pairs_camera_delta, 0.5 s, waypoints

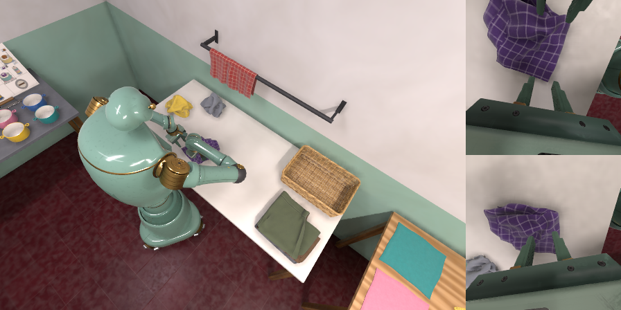R -219 -10 1386, -7 28 96, -64 72 -26, 35. L -317 -76 1418, 18 49 86, -65 71 -27, 35. Base. Camera 1288, 6 -51 -86

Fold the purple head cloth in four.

R: position x=+20 y=-12 z=+0 rotation rx=-2.3 ry=-2.3 rz=-8.2 | L: position x=-15 y=-21 z=+3 rotation rx=+1.7 ry=+1.1 rz=+10.2 grip=+4
